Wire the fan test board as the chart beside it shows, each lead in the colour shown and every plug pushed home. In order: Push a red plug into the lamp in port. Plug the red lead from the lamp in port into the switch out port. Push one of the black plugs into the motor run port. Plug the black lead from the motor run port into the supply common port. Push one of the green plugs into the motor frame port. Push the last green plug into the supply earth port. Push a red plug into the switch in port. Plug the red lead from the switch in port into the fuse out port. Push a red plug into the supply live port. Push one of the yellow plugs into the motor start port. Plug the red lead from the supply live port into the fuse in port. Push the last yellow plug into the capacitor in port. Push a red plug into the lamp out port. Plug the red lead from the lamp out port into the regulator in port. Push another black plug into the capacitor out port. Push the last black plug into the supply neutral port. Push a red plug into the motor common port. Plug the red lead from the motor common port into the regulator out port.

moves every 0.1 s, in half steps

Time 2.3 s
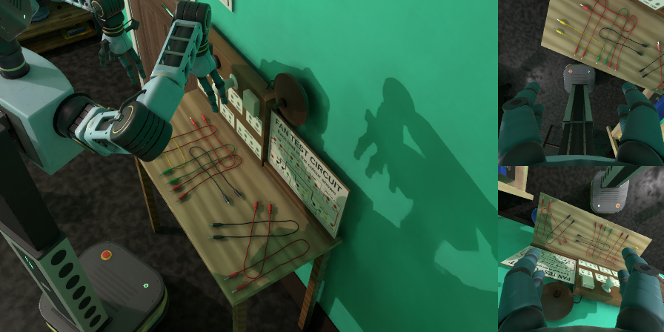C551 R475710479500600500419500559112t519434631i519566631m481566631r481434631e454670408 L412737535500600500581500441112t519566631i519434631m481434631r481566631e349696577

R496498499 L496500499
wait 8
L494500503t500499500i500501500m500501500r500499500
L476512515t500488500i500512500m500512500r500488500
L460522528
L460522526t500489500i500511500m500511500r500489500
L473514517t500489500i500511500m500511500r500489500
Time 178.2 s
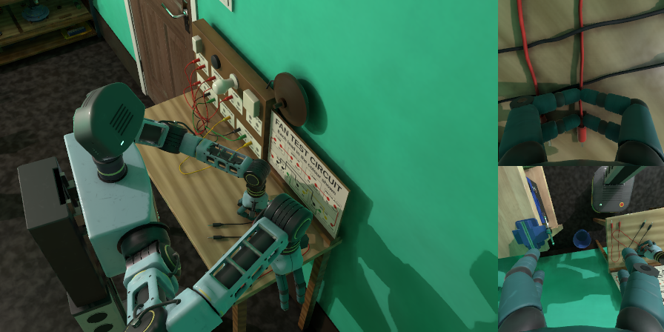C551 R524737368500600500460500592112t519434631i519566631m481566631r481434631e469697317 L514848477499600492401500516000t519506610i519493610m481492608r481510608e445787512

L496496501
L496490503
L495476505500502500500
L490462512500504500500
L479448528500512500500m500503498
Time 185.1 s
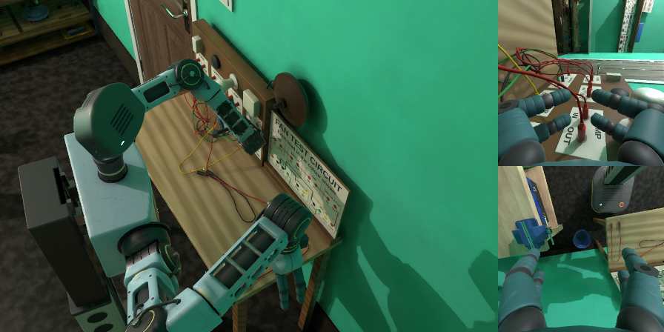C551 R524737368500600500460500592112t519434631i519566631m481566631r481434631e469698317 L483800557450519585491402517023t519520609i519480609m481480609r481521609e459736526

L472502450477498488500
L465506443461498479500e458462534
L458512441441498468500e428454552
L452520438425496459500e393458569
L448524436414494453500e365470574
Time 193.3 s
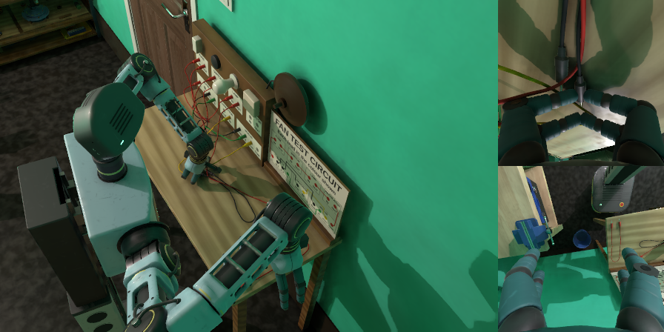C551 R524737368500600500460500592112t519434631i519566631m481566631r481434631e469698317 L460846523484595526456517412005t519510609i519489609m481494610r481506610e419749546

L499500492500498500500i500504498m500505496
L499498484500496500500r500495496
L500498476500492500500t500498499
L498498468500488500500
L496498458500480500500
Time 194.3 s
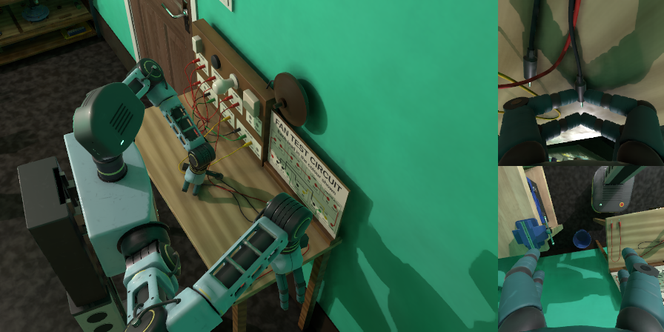C551 R524737368500600500460500592112t519434631i519566631m481566631r481434631e469698317 L459845509477595521483517403005t519510609i519489609m481494610r481506610e426753544

L488500437500454500500
L488500437500454500500
L490500437500456500500
L491500439498458500500
L489500441498460500500
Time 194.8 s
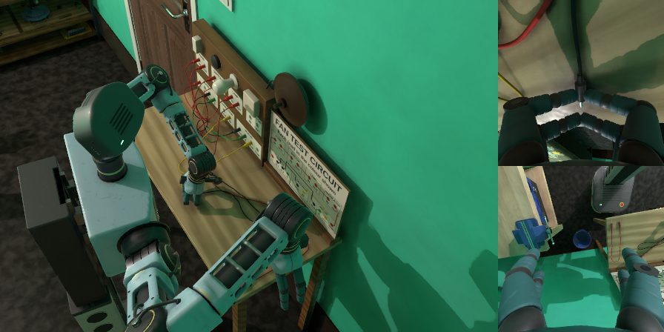C551 R524737368500600500460500592112t519434631i519566631m481566631r481434631e469698317 L456845496471595513514517402005t519510609i519489609m481494610r481506610e430757542

L491500453500466500500
L491500465500476500500
L496500478500486500500
L496500491
hold
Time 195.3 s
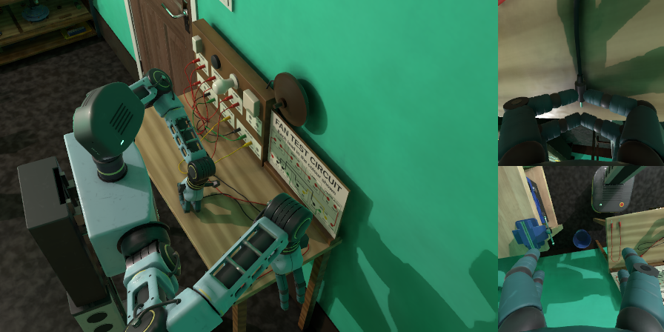C551 R524737368500600500460500592112t519434631i519566631m481566631r481434631e469698317 L455845489470595508530517406005t519510609i519489609m481494610r481506610e432759540

hold
hold
Lt500499499i500502499m500503498r500497498
Lt500499500i500499500m500500501r500500501
Lt500502500i500498500m500498500r500502500
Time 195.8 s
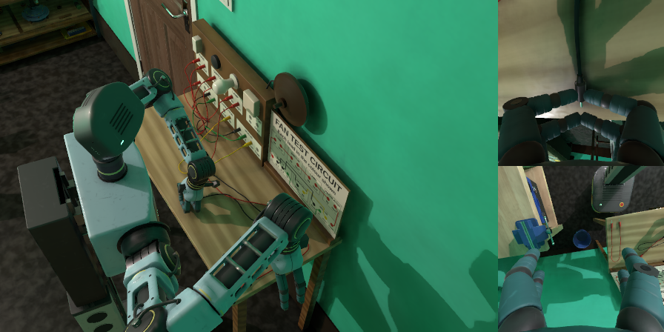C551 R524737368500600500460500592112t519434631i519566631m481566631r481434631e469698317 L455845489470595508530517406006t519511609i519488609m481493611r481506611e431759540

Lt500505500i500496500m500496500r500504500
Lt500511500i500490500m500486499r500514499
Lm500487499r500513499
Lt500505500i500495500m500490499
Lm500496499r500504499
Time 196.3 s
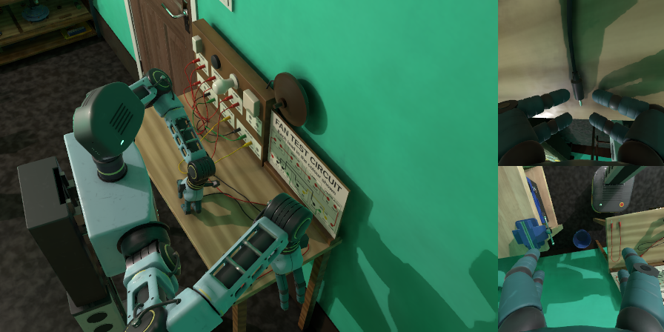C551 R524737368500600500460500592112t519434631i519566631m481566631r481434631e469698317 L455845489470595508530517406025t519520609i519479609m481480610r481520610e431759541

L498498500r500501499
L498496500
L498488500499500496500
L500476500498498490500
L502464500495502483500
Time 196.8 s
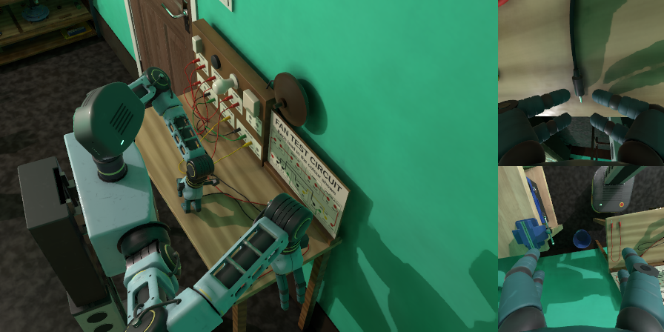C551 R524737368500600500460500592112t519434631i519566631m481566631r481434631e469698317 L455843489472596507530516406025t519521609i519480609m481480609r481520609e430758541

L508454499493508475500e463470519
L518452497491524471500e467466518
L531458494489542472500e482470512
L545470490490566477500
L557482487493584483500
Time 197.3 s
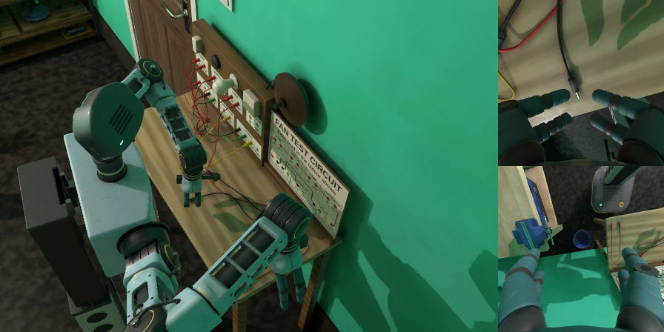C551 R524737368500600500460500592112t519434631i519566631m481566631r481434631e469698317 L461835488491599504507505400025t519521609i519480609m481480609r481520609e425753544

L565490486496598491500
L566496486497604492500e556488486
L565496486497608494500e554484486
L561498487497608494500e550482485
L559498489497610494500
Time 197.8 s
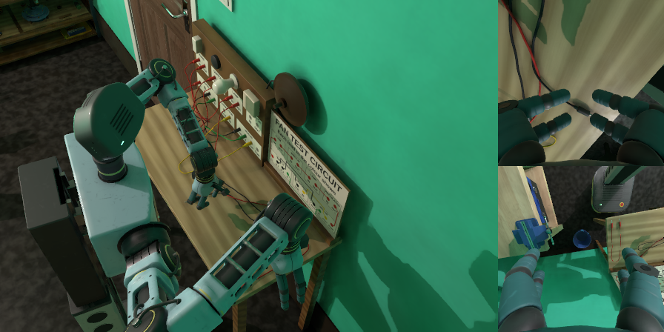C551 R524737368500600500460500592112t519434631i519566631m481566631r481434631e469698317 L475834485499600505439504421025t519521609i519480609m481480609r481520609e435750542

L557498491495610497500
L556498494495608497500
L554498496493608497500
L552498496493608497500e528480489
L553498500494610499500
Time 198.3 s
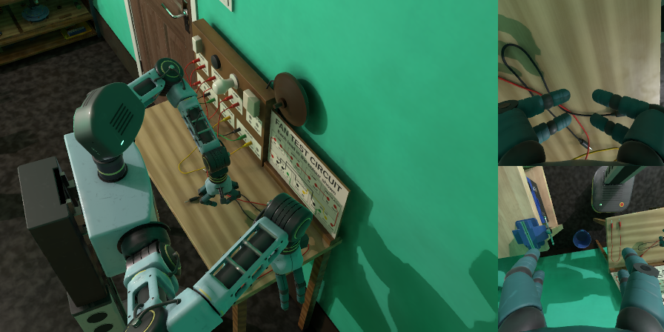C551 R524737368500600500460500592112t519434631i519566631m481566631r481434631e469698317 L486834483503600501401503485025t519521609i519480609m481480609r481520609e442748539

L551496503496610499500
L552496507496610501500
L552498509496608501500
L553498511496608503500e533492480
L555498512496610503500e534494477
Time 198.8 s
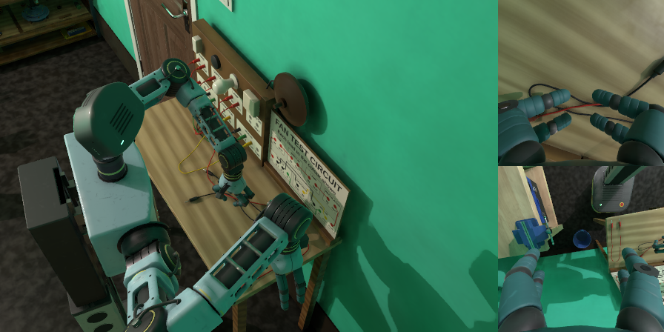C551 R524737368500600500460500592112t519434631i519566631m481566631r481434631e469698317 L497834484500600496418502557025t519521609i519480609m481480609r481520609e448745535

L556498514496610503500e536496475
L558498516498610502500e539500470
L561498519498610502500e539502468
L563500521501608504500e540508464
L565504521501608504500e545510457
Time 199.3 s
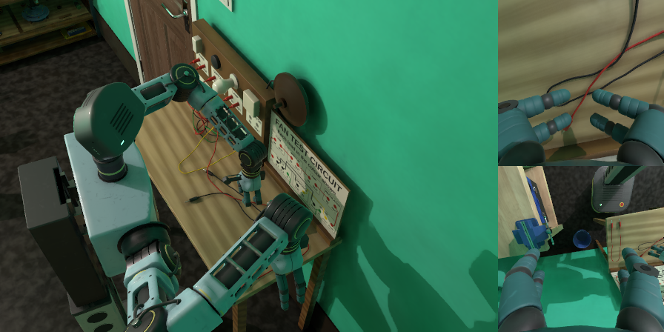C551 R524737368500600500460500592112t519434631i519566631m481566631r481434631e469698317 L510834488494600498480501598025t519521609i519480609m481480609r481520609e456745529

L564512519500602502500
L560522515502590502500
L551530511502572500500
L540534505502550500500
L527530501502530500500
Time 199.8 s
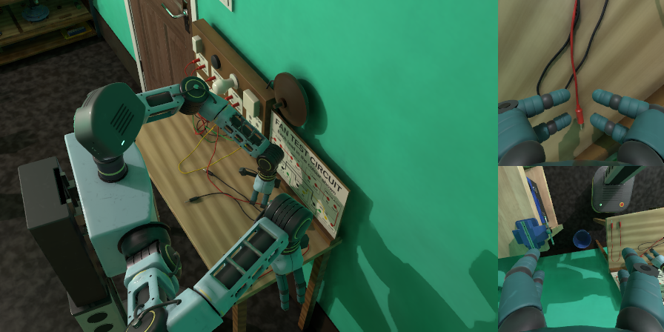C551 R524737368500600500460500592112t519434631i519566631m481566631r481434631e469698317 L521839490492600502533501594025t519521609i519480609m481480609r481520609e463749520

L516522499
L508514499
hold
hold
hold
hold
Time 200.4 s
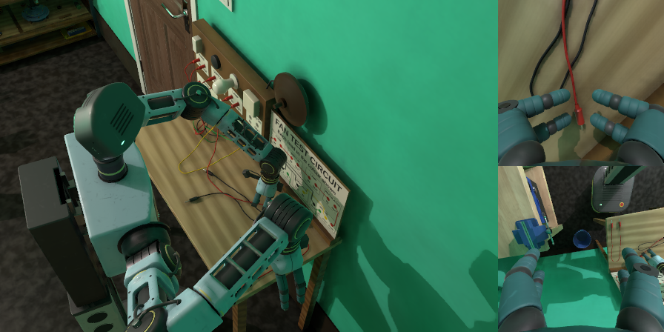C551 R524737368500600500460500592112t519434631i519566631m481566631r481434631e469698317 L523842490492600503537500593025t519521609i519480609m481480609r481520609e465752517

L491506496500486500500t500499500i500502499m500502499r500498499
L486514490500472500500t500498499i500504498m500504498r500496498
L484524489500466500500t500499500i500501499m500501499r500499499
L486530490502472500500t500498499i500503499m500503499r500497499
L491530494500482500500t500500501i500500501m500500501r500500501
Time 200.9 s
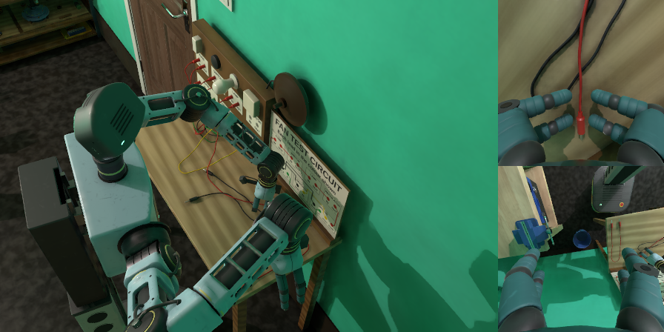C551 R524737368500600500460500592112t519434631i519566631m481566631r481434631e469698317 L521845488491600502521500598020t519519608i519482608m481482608r481517608e464754517

L495524497t500498499i500503499m500503499r500497499
L496514501500496498500t500498501i500501501m500501501r500499501
Lt500499499i500502499m500502499r500498499
Lt500498499i500504499m500504499r500496499
Lt500497498i500505498m500504498
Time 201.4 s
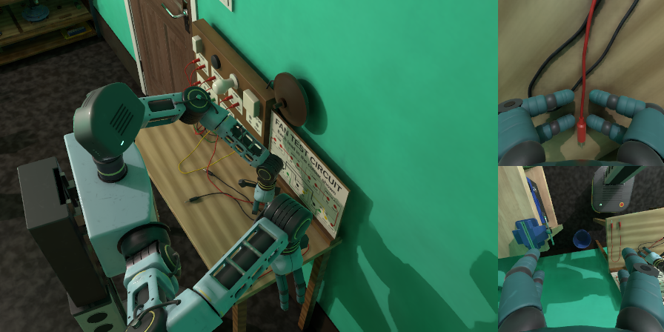C551 R524737368500600500460500592112t519434631i519566631m481566631r481434631e469698317 L520848488492600502518500598015t519517608i519485607m481486607r481514607e464756516

hold
Lt500500502i500498502m500497503r500503503
Lm500496503r500505503
Lr500506504
Li500497501
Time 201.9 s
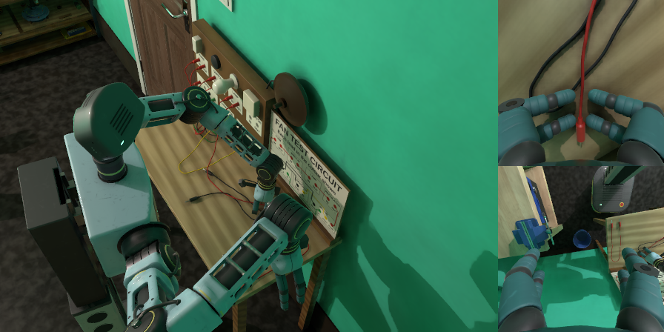C551 R524737368500600500460500592112t519434631i519566631m481566631r481434631e469698317 L520848488492600502519500598014t519516609i519485608m481485608r481515608e464755516

Li500497501m500497502r500505503
L498504500t500495500i500504501m500503502r500497502
L498506500i500504501e505498493
Lt500495500i500504501m500504501r500496501
Lt500495500i500505500m500504501r500496501
Lt500495500i500505500m500504501r500496501
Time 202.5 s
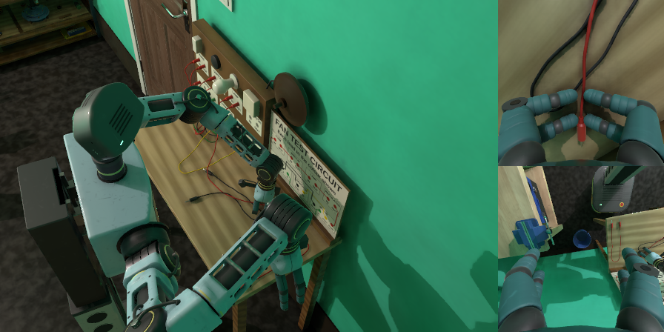C551 R524737367500600500460500592112t519434631i519566631m481566631r481434631e469697317 L521848487493600502519500598005t519510609i519489609m481489608r481511608e465755516

Lt500495500m500504501r500496501
Lt500495500i500504501m500499501r500501501
Lt500495500i500505501
Lt500494499i500501500
Lt500498498i500502499m500502500r500498500
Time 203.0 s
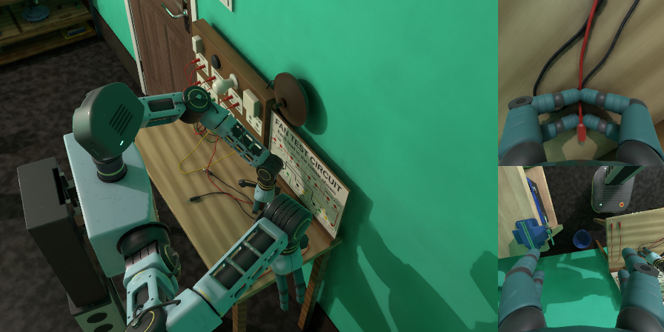C551 R524737367500600500460500592112t519434631i519566631m481566631r481434631e469697317 L521847487492600502518500598000t519505611i519492610m481490608r481510608e465755516

Lt500497496i500505497m500505498r500495498
Lt500497496
hold
L496504503
L496498503
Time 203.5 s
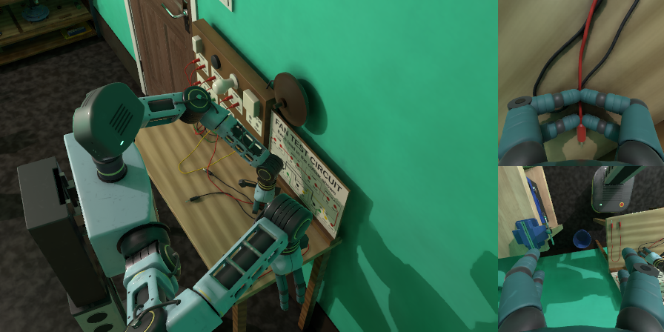C551 R524737367500600500460500592112t519434631i519566631m481566631r481434631e469697317 L521848487493600502519500598000t519505610i519492609m481491608r481509608e465755516

L496488503
L496472503
L496460501
L496460501
L496470499
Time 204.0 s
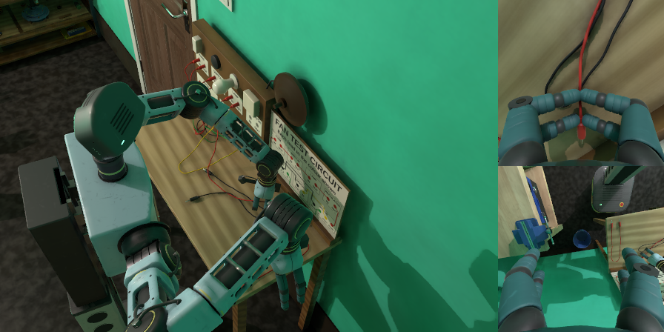C551 R524737368500600500460500592112t519434631i519566631m481566631r481434631e469698316 L520842488492600502519500598000t519505610i519492609m481491609r481509609e464752518

L498482500
hold
hold
hold
hold
L489492508500496500500
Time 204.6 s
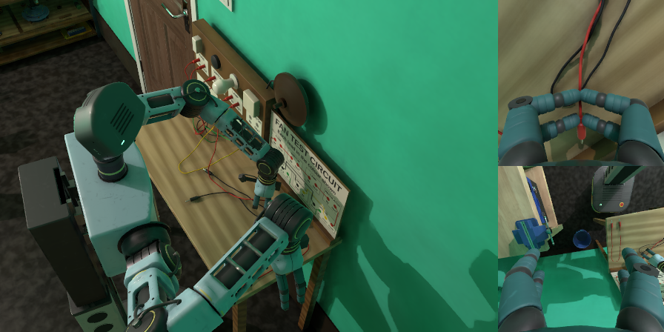C551 R524737368500600500460500592112t519434631i519566631m481566631r481434631e469698316 L520841488492600502519500598000t519505610i519492609m481491609r481509609e464751519

L483484517500492498500
L468470534499484496500
L454456549499476494500
L439442568499468492500e433452576
L429434580501462492500
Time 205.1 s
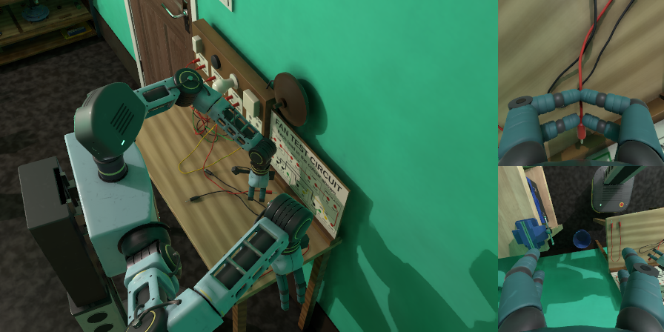C551 R524737368499600500460500592112t519434631i519566631m481566631r481434631e469698316 L515834495495600501507500600000t519505610i519492609m481491609r481509609e457746528

L423428588501458492500
L421426588501456492500
L419426590500454490500
L419428592502454489500
L419428592502454491500e371472540
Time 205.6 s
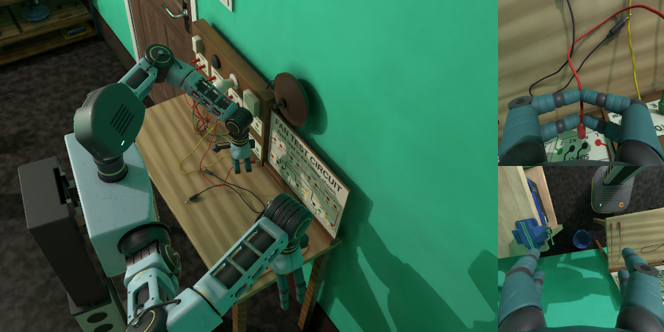C551 R524737368499600500460500592112t519434631i519566631m481566631r481434631e469698317 L500820513503600501477500597000t519505610i519492609m481491609r481509609e434737543

L423430591502456491500e379474527
L433434588503458493500e389484516
L448442583503462493500e408494509
L471454573503470495500
L493466562504478497500
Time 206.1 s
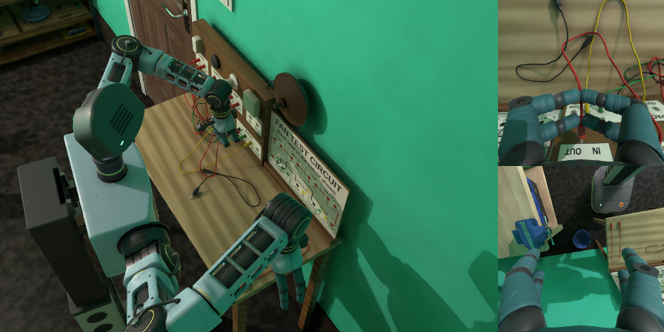C551 R524737368500600500460500592112t519434631i519566631m481566631r481434631e469698317 L489807531508600504451501587000t519505610i519492609m481491609r481509609e412734548

L513480548
L520490533
L518496519
L512498510
hold
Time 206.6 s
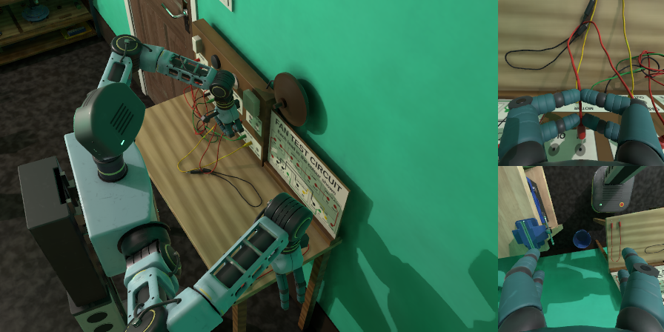C551 R524737368500600500460500592112t519434631i519566631m481566631r481434631e469698317 L492805538508600505446500584000t519505610i519492609m481491609r481509609e413733548

hold
hold
hold
L502500502502502500500
L505500503502504498500
L509500506504506497500
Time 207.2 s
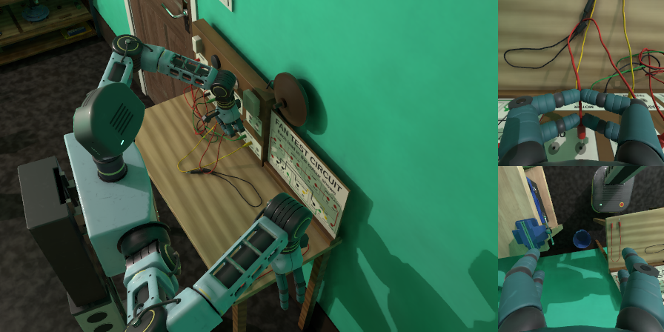C551 R524737368500600500460500592112t519434631i519566631m481566631r481434631e469698317 L493805538509599506447500585000t519505610i519492609m481491609r481509609e414733548

L514498510504506497500
L516498511503504495500
L517496513503502495500
L516494511506502489500
L516492511511500484500
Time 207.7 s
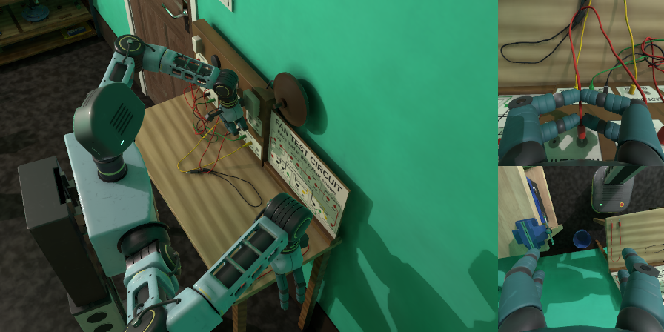C551 R524737368500600500460500592112t519434631i519566631m481566631r481434631e469698317 L496805540512599508450499586000t519505610i519492609m481491609r481509609e415733547

L516492511511500484500
L519494513510500486500
L519496515
L516498511
L512498510
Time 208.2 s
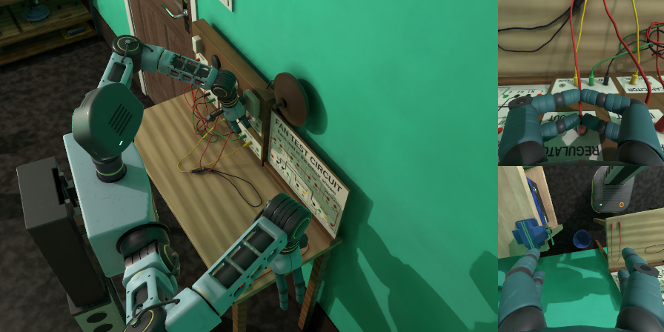C551 R524737368500600500460500592112t519434631i519566631m481566631r481434631e470698317 L499804542520597513449499586000t519505610i519492609m481492608r481509609e415734548

L509500506
hold
hold
hold
hold
L502498502t500501498i500500498m500500499r500500499
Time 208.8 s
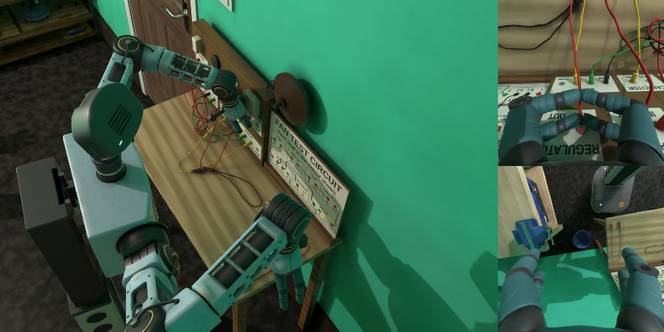C551 R523737368500600500460500592112t519434631i519566631m481566631r481434631e470698317 L500804543521597514449499586000t519505610i519492609m481492608r481509609e415734547

L498498498t500509499i500493499m500493500r500506500
L495498497t500513499i500488500m500489500r500511500
L488500492t500513501m500489501r500511501
L481498487
L472492483m500497500r500503500
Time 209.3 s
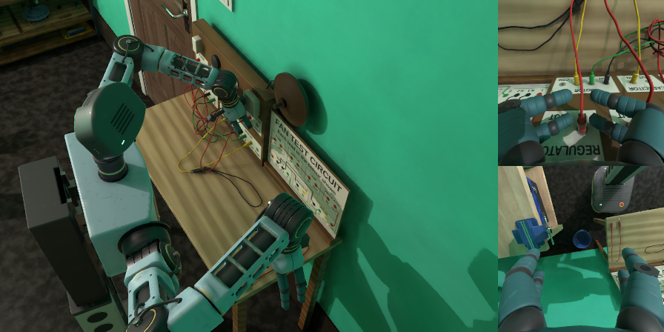C551 R524737368500600500460500592112t519434631i519566631m481566631r481434631e469698317 L499804542521597513449499586021t519519609i519482609m481481609r481519609e414734548

L470488479t500501500i500498500m500499500
L465484476500494500500
L460482473498486500500
L455488468498468500500
L450498462498448500500e480498500
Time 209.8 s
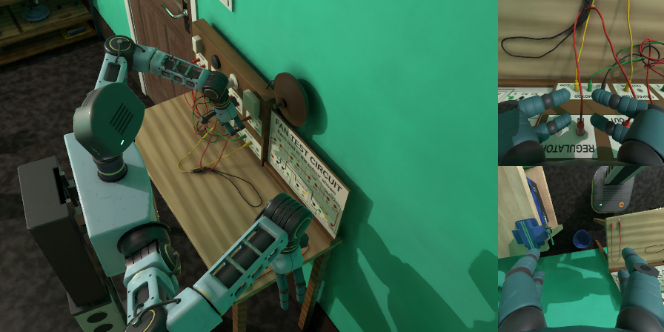C551 R524737368500600500460500592112t519434631i519566631m481566631r481434631e469698317 L492801537520597514444499583024t519520609i519480609m481480609r481520609e408734548

L450514458498424498500e496496499
L449526455496408499500
L449536455495396497500
L449540457495390497500
L450542460497388496500
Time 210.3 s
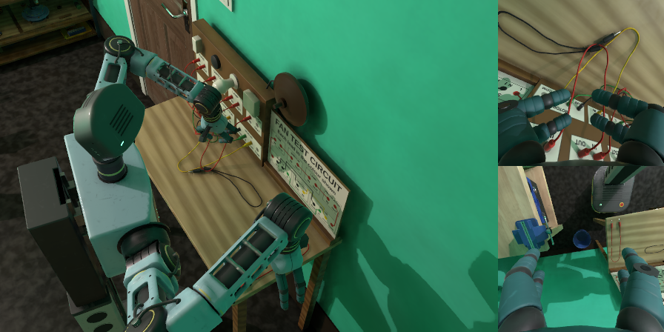C551 R524737368500600500460500592112t519434631i519566631m481566631r481434631e469698317 L482806529510597522406502534024t519520609i519480609m481480609r481520609e408735548

L450540462497388496500
L449540465499388496500
L449540467499388496500e518510501
L448542471501388496500e514510501
L448542473501388496500e506510501
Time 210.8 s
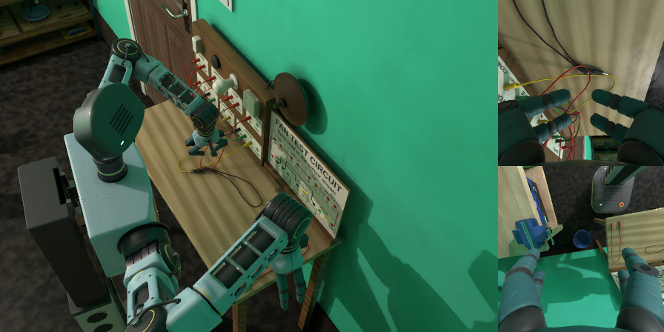C551 R524737368500600500460500592112t519434631i519566631m481566631r481434631e469698317 L471815523495597523409505458024t519520609i519480609m481480609r481520609e412737548

L445542476501388496500e498512500
L443540476503388495500e490516500
L441540478503388495500
L441540478503388495500
L444540482504394497500
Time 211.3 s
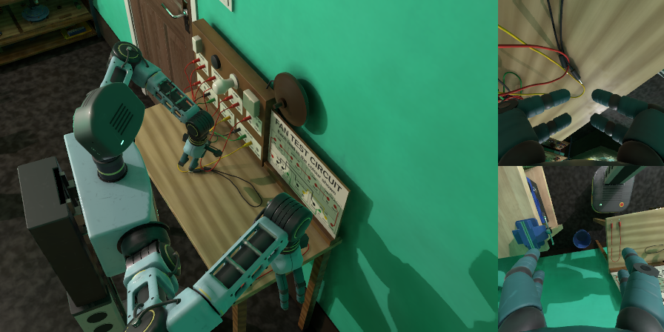C551 R524737368500600500460500592112t519434631i519566631m481566631r481434631e469698317 L460823518483597515465508407024t519520609i519480609m481480609r481520609e410741548

L449540487504402497500
L463542499504422499500
L479542508502442500500
L497542519502466500500
L511540526
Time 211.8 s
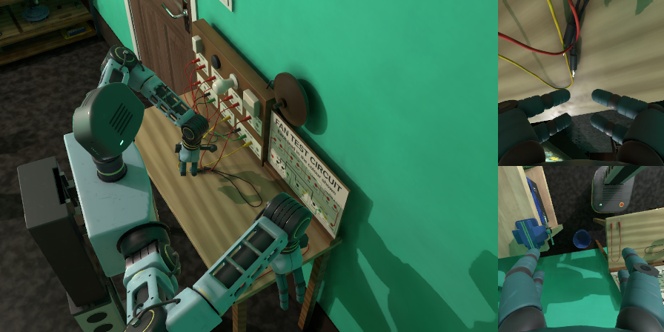C551 R524737368500600500460500592112t519434631i519566631m481566631r481434631e469698317 L453832518477597506517510402024t519520609i519480609m481480609r481520609e406743548

L520538529
L521534527
L516526521e524502500
L511518514
L506508509
